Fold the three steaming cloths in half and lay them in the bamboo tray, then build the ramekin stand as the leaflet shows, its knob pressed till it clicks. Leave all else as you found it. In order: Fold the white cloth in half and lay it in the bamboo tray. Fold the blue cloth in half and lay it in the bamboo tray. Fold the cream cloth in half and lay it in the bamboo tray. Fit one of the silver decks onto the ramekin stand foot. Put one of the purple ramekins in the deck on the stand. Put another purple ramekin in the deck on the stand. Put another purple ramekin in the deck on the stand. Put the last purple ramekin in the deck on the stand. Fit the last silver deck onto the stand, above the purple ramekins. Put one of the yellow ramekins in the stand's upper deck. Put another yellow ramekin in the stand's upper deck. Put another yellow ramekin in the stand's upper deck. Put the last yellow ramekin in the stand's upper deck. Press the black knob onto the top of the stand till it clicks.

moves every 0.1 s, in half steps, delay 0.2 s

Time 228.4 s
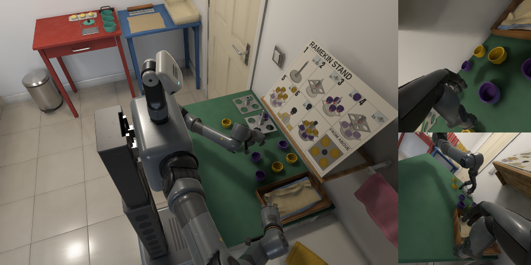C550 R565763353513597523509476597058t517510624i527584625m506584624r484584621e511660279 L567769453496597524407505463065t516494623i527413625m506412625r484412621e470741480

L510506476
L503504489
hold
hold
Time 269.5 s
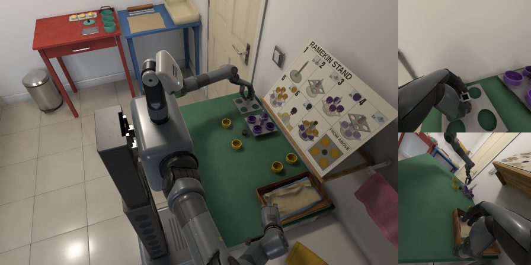C550 R565763353513597523509476597058t517510624i527584625m506584624r484584621e511660279 L570773548519587454407500463017t516467622i525435624m506433624r486438621e468719509

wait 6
L497492499
L496482497
L496464497
L494450497500502500500
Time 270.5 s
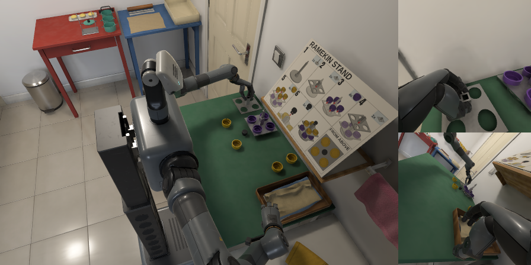C550 R565763353513597523509476597058t517510624i527584625m506584624r484584621e511660279 L569772548518587454407500463017t516467622i525435624m506434624r486439621e468719509

L494442497
L494440494
L498438488
L499440480498502501500
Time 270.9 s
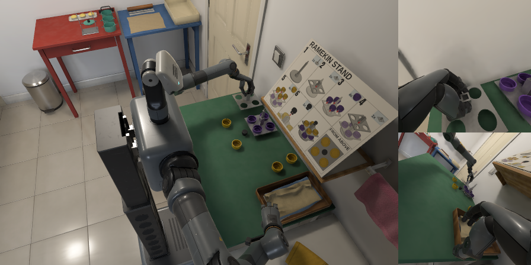C550 R565763353513597523509476597058t517510624i527584625m506584624r484584621e511660279 L568762548518587454407500464017t516467622i525435624m506434624r486439621e464718511

L501442477
L504444473499502498500
L504444473499502498500t504480493i499513496
L504444473500502500500
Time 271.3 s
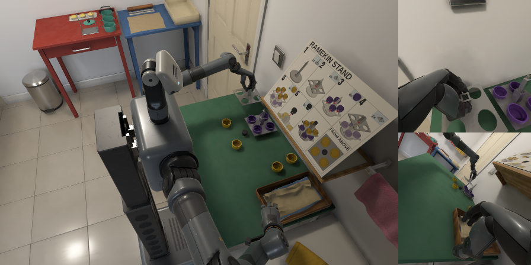C550 R565763353513597523509476597058t517510624i527584625m506584624r484584621e511660279 L568749543518587454407500464017t516467622i525435624m506434624r486439621e460716513

L505446470498504501500
L506450469
L509456466500502500500
L511464460
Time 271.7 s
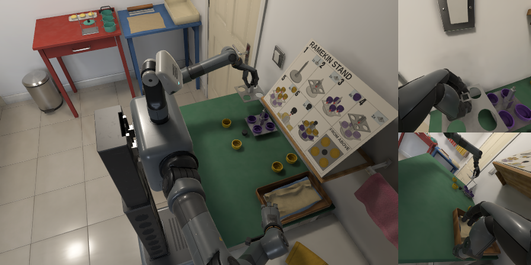C550 R565763353513597523509476597058t517510624i527584625m506584624r484584621e511660279 L569737537517587453406500466017t517467622i525435624m506434624r486439621e458714514

L514474454e500494504
L517484450
L520492449
L522498443498502501500
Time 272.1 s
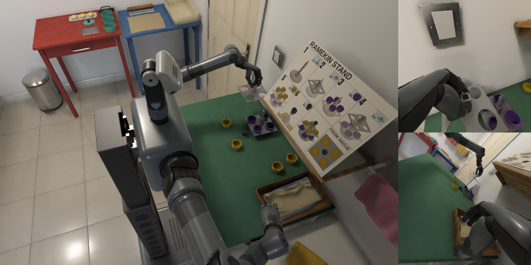C550 R565763353513597523509476597058t517510624i527584625m506584624r484584621e511660279 L572730528517587453406500466017t517467622i525435624m506434624r486439621e458712515

L522500443
L522500443
L523500440
L521500441
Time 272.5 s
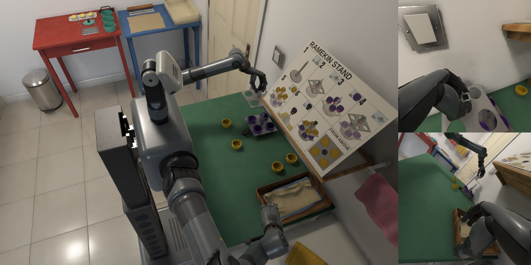C550 R565763353513597523509476597058t517510624i527584625m506584624r484584621e511660280 L577730516516587453406499467017t517467622i525435624m506434624r486439621e460714514

L520502444
L520500449
L514500463
L508500477
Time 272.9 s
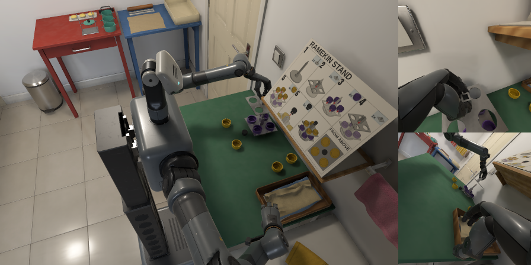C550 R565763353513597523509476597058t517510624i527584625m506584624r484584621e511660280 L581730504516587453406499467017t517467622i525435624m506434624r486439621e463716512

L503500489
hold
hold
hold
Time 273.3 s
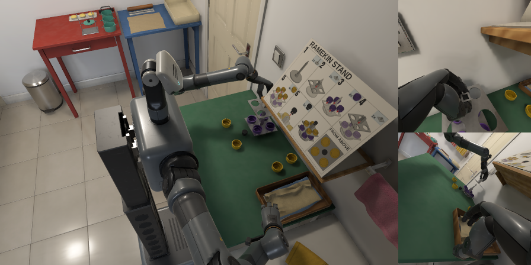C550 R565763353513597523509476597058t517510624i527584625m506584624r484584621e511660280 L583730499516587453406499467017t517467622i525435624m506434624r486439621e466717511

L499500503501502497500
L499502503
L499508503
L501510502502500499500
L500512500
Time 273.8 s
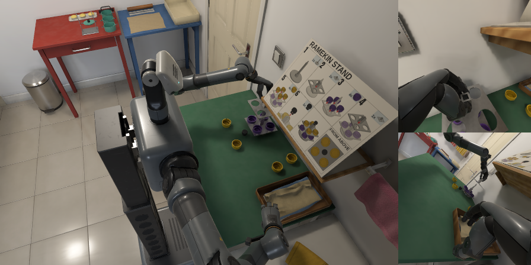C550 R565763353513597523509476597058t517510624i527584625m506584624r484584621e511660280 L583731500517587453405501468017t517467622i525435624m506434624r486439621e465717511

L500512500501500497500
L498514501
L498512501
L500508500
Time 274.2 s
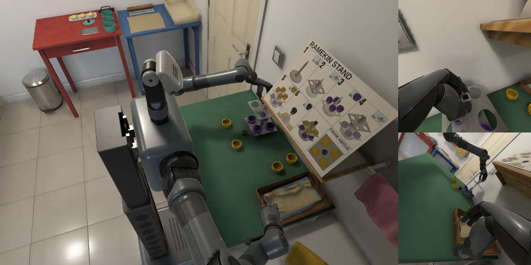C550 R565763353513597523509476597058t517510624i527584625m506584624r484584621e511660280 L583733500518587453405502468017t517467622i525435624m506434624r486439621e464718510

hold
hold
L499500498
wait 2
L500504500
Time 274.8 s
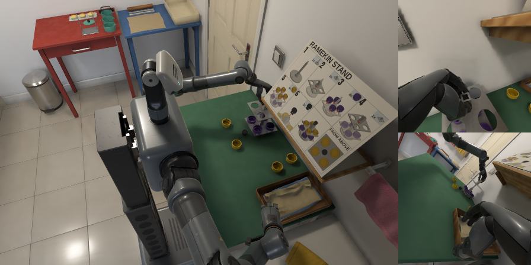C550 R565763353513597523509476597058t517510624i527584625m506584624r484584621e511660280 L583735500518587453405502468017t517467622i525435624m506434624r486439621e464719510

L500508500501500502500
L500510500
L500508500
L497510499
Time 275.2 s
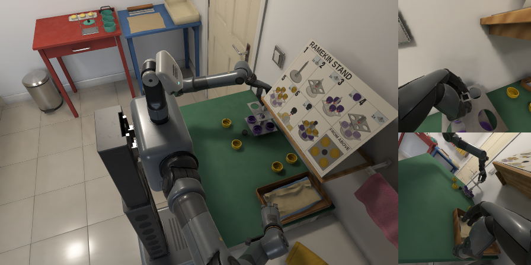C550 R565763353513597523509476597058t517510624i527584625m506584624r484584621e511660280 L583736500517587454405502468017t517467622i525435624m506434624r486439621e464719510

L497510499
L500510500
L500510500
L500510500
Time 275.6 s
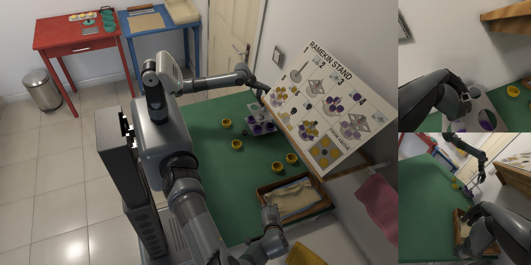C550 R565763353513597523509476597058t517510624i527584625m506584624r484584621e511660280 L583739500517587454405502468017t517467622i525435624m506434624r486439621e463720509

L500508500
L500510500
L500516500
L498520501
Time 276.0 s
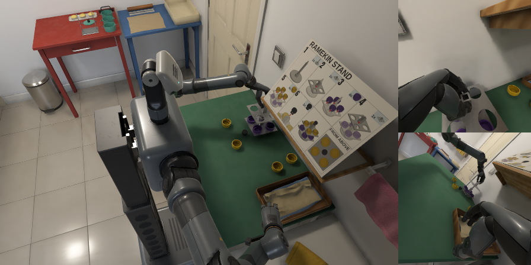C550 R565763353513597523509476597058t517510624i527584625m506584624r484584621e511660280 L583741500517587454405502468017t517467622i525435624m506434624r486439621e463721509

L500520500
L500520500t504481494i499514496m500510497
L500522500
L497522499
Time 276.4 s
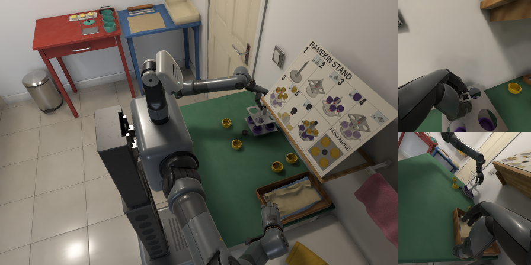C550 R565763353513597523509476597058t517510624i527584625m506584624r484584621e511660280 L583745500517587454405502468017t517467622i525435624m506434624r486439621e463722508

L497520499
L500514500
L499508498
hold
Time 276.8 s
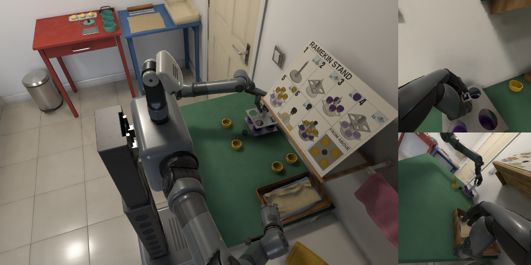C550 R565763353513597523509476597058t517510624i527584625m506584624r484584621e511660280 L583750500517587454405502468017t518468623i525435624m506435625r486439621e462723507

hold
L498500501498502501500
L498500501498504501500
L500502500500506500500
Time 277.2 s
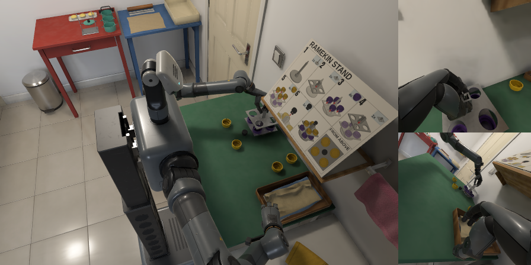C550 R565763353513597523509476597058t517510624i527584625m506584624r484584621e511660280 L583750500517587454405502468017t518468623i525435624m506435625r486439621e462723507

Lt502480493
L498500501500502500500
hold
hold
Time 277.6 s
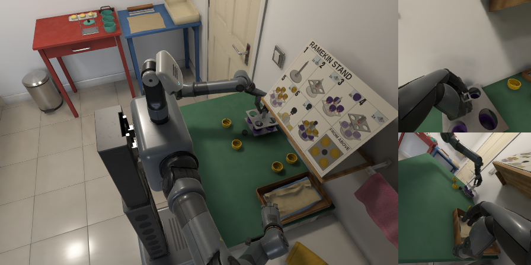C550 R565763353513597523509476597058t517510624i527584625m506584624r484584621e511660280 L583751500515587453404501471017t518468623i525435624m506435624r486439621e463723507

Lt501485495i499510497m500506497
Lt500495499i500503499m500502499
Lt500501500i500499500m500499500r500499500
Lt500501500i500499500m500499500r500498500
Lt500502500i500499500m500499500r500497500
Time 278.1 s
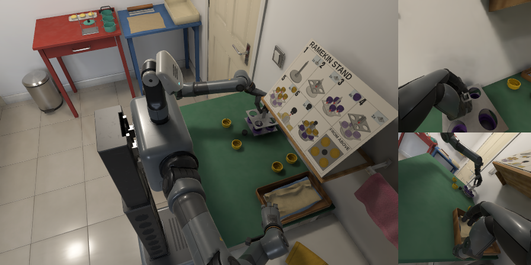C550 R565763353513597523509476597058t517510624i527584625m506584624r484584621e511660280 L583751500515587453404501472017t517468623i525435624m506434624r486439621e463723507

Lt500502500i500498500m500498500r500497500
Lt500503500i500497500m500497500r500497500
hold
Lt500504500i500499500m500499500r500495500
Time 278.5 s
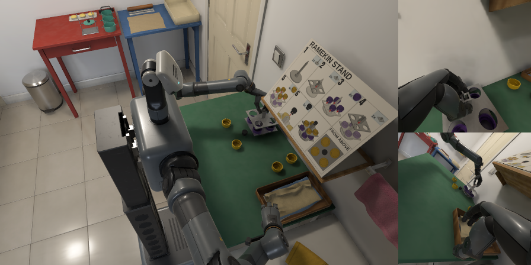C550 R565763353513597523509476597058t517510624i527584625m506584624r484584621e511660280 L583751500515587453404501472023t517471623i525432625m506432625r486436621e463723507

Li500501500
Lt500505500i500499500m500499500r500494500
Lt500508500i501494500m500494500r499492500
hold
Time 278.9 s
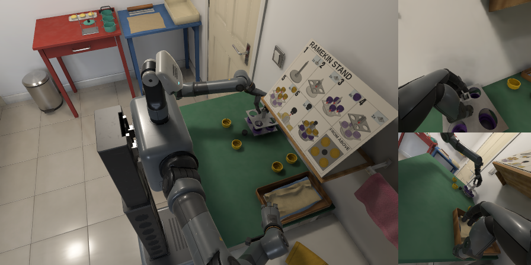C550 R565763353513597523509476597058t517510624i527584625m506584624r484584621e511660280 L583751500515587453404501472028t517475623i526430625m506430625r485431621e463723507

hold
hold
hold
Lt500503501i500498500m500498500r500498500
Lt500507501i501494500m500494500r499494500
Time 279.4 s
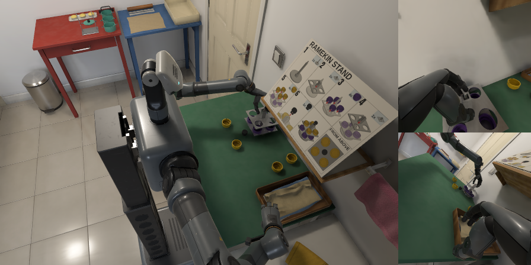C550 R565763353513597523509476597058t517510624i527584625m506584624r484584621e511660280 L583751500515587453404501472042t517482623i526424625m506424625r485424621e463723507

Lt500506500
hold
hold
hold
hold
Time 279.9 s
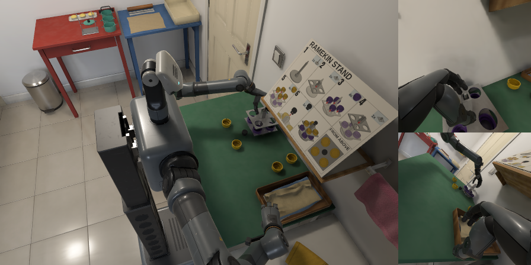C550 R565763353513597523509476597058t517510624i527584625m506584624r484584621e511660280 L583751500515587453404501472054t517488623i527419625m506418625r484418621e463723507

hold
L498496505
L495492516t500501500i500499500m500499500r500499500
L491484530503500501500
L488478541505500504500i500498500m500498500r500498500
L482476543506500503500t500501500
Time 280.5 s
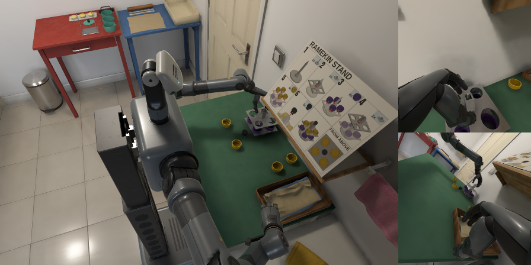C550 R565763353513597523509476597058t517510624i527584625m506584624r484584621e511660280 L582749502515587453404501472055t517489623i527418625m506418625r484418621e463722508

L475480538508500502500t500501500
L461490525510500502500i500499500
L449500511511500503500t500502500i500499500m500499500r500499500
L442510501511500503500
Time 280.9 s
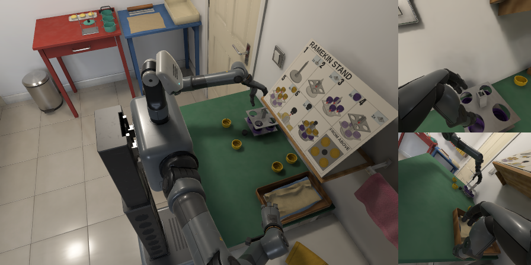C550 R565763353513597523509476597058t517510624i527584625m506584624r484584621e511660280 L578745511513590458404501471057t517490623i527416625m506416625r484416621e460718511

L440512498513500502500i500499500m500498500r500498500
L438512499513500502500i500499500m500499500
L440512498512500501500t500501500i500498500m500499500
L442516497510502502500i500499500
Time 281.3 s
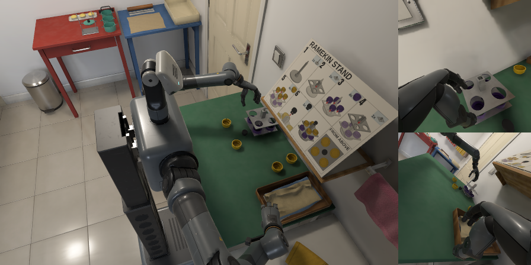C550 R565763353513597523509476597058t517510624i527584625m506584624r484584621e511660280 L565747512512593466404502471060t517491623i527416625m506415625r484415621e449717512

L444520493511502503500t500501500i500499500m500499500r500499500
L448524491511500503500t500501500
L453532489510500502500t500502500i500499500m500498500r500499500
L458538484510500502500m500499500
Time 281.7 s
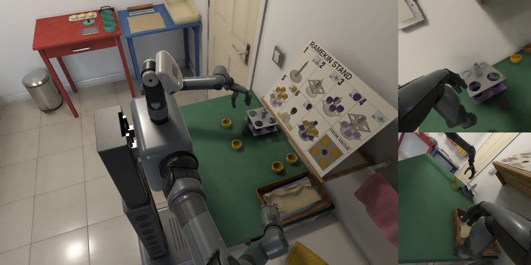C550 R565763353513597523509476597058t517510624i527584625m506584624r484584621e511660280 L552751511511596475404503472062t517492623i527414625m506414625r484414621e436716510

L461544482508500502500i500499500m500499500r500499500
L465546480508500502500i500499500
L465548480507500501500t500501500i500499500m500499500r500499500
L467546481507500501500i500499500r500499500
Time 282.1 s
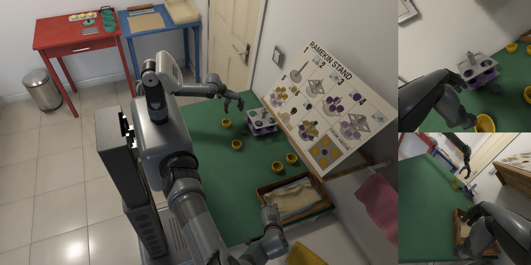C550 R565763353513597523509476597058t517510624i527584625m506584624r484584621e511660280 L543759509510598482404504472064t517494623i527413625m506413625r484413621e426717506

L470542482507500501500
L477532487505500502500
L485520492
L494510497
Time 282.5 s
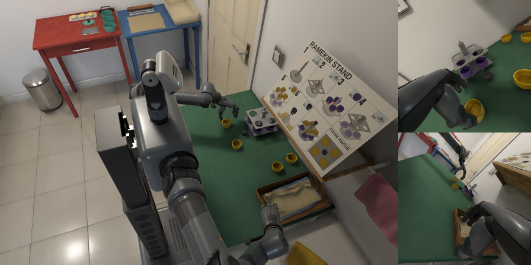C550 R565763353513597523509476597058t517510624i527584625m506584624r484584621e511660280 L536769505509599487404505472065t516494623i527413625m506412625r484412621e419720500

hold
hold
hold
L500504500
L498508501
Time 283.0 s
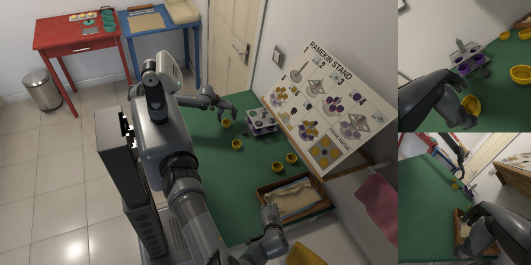C550 R565763353513597523509476597058t517510624i527584625m506584624r484584621e511660280 L535771504509599488404505472066t516494623i527412625m506412625r484412621e418720498

L498516501
L500522500
L500524500502500499500
L500524500
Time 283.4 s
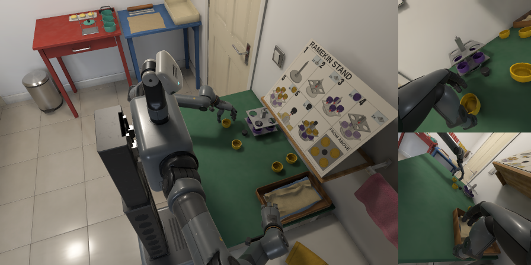C550 R565763353513597523509476597058t517510624i527584625m506584624r484584621e511660280 L535773504509599487404505472066t516494623i527412625m506412625r484412621e418721498

L499518498
L500510500
L498506501
hold
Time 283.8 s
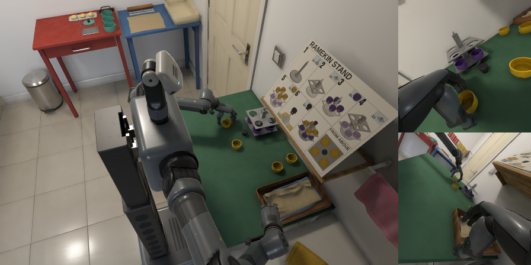C550 R565763353513597523509476597058t517510624i527584625m506584624r484584621e511660280 L535778504509599488404506472066t516494623i527412625m506412625r484412621e418723496

L500500500
Lt500496500i500503500m500503500r500503500
Li500502500m500501500r500504500
Lt501492500i500504500m500502500
Lt500499500i500501500
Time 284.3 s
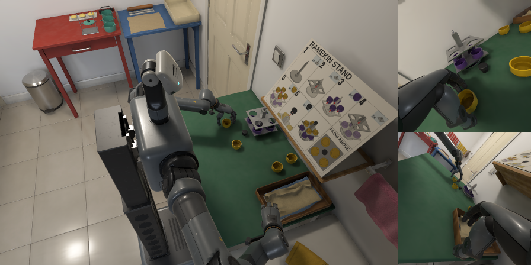C550 R565763353513597523509476597058t517510624i527584625m506584624r484584621e511660280 L535778504509599488404506472063t517493623i527414625m506413625r484413621e418723496

Lt500495500i500504500m500502500r500503500
Lt500499500i500502500m500502500
Li500501500m500501500
Lt500494500i500504500m500502500
Lt500498500m500505500r500503500
Lt500498500i500502500m500502500
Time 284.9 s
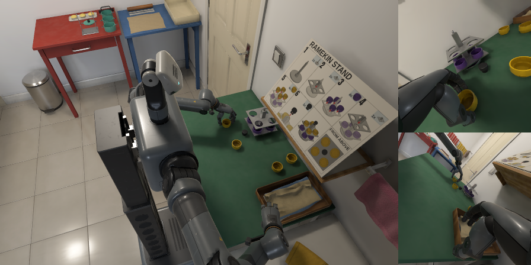C550 R565763353513597523509476597058t517510624i527584625m506584624r484584621e511660280 L535778504509599488404506472054t517487623i527418625m506416625r484418621e418723496

Lt500494500i500504500m500502500r500505500
Lt501488498i500506499m500502499
Lt501488498i499507499m500503499
Lt501488498i499509499m500505499r500503500
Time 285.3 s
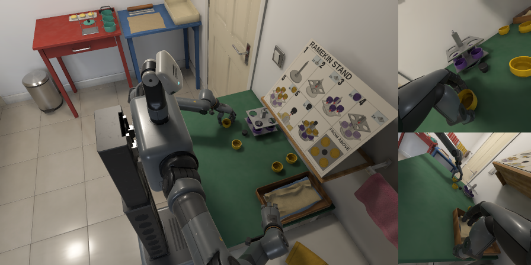C550 R565763353513597523509476597058t517510624i527584625m506584624r484584621e511660280 L535778504509599488404506472047t517483624i527421625m506419625r485422621e418723496

Lr500503500
hold
hold
L500492500t501490499
L500480500i499508500m500503500
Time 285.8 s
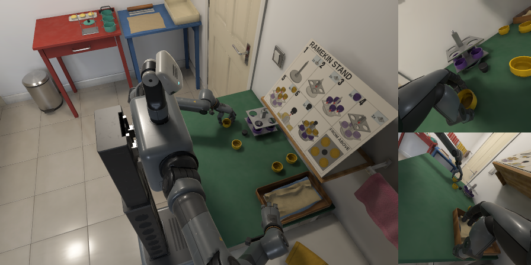C550 R565763353513597523509476597058t517510624i527584625m506584624r484584621e511660280 L535778504509599488404506472045t516482623i526421624m506420624r485426621e418723496

L501462502t502491499i499507500
L502448504t502491499i500506500m500502500
L509444504t502493499i500505499
L521444505t501494499i500504499
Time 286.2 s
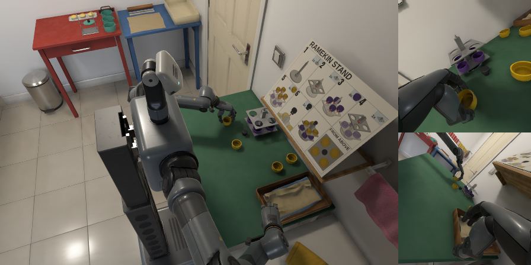C550 R565763353513597523509476597058t517510624i527584625m506584624r484584621e511660280 L535772505509599488404506472045t516482623i526421625m506420625r485426621e418721497

L533446507t501495499
L541450510m500501500
L545454512t501492499i500506499m500502499
L545458512t501490499i499507499
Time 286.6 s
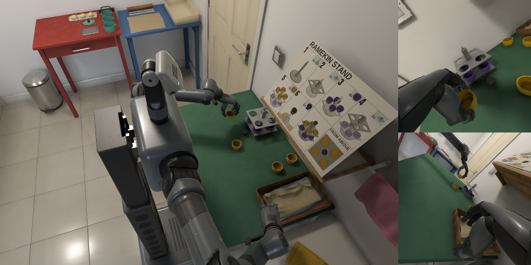C550 R565763353513597523509476597058t517510624i527584625m506584624r484584621e511660280 L540760506509599488404506472046t517483623i526421625m506420625r485426621e421719502

L548466513t501489499
L552476513t501488499i499507500m500503500
L559488514r500501500
L562496515t501490499
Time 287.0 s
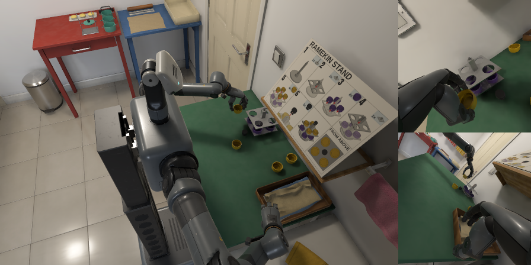C550 R565763353513597523509476597058t517510624i527584625m506584624r484584621e511660280 L551752509509599488404505472045t517482623i526422624m506420624r485426621e432718507

L563500516t501492499i499507499
L563500516t501494499i500505499m500502499
L562500515t501495499
L562500515t501495500i500504500m500501500
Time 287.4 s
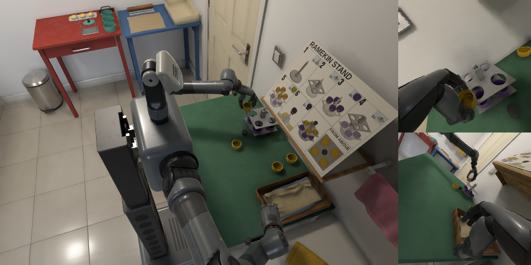C550 R565763353513597523509476597058t517510624i527584625m506584624r484584621e511660280 L564752512509599488404505472045t517482624i526422625m506420625r485427621e445719510

L562502510t501494499
L562502506t501491499i500506500m500502500
L559502496
L552504486
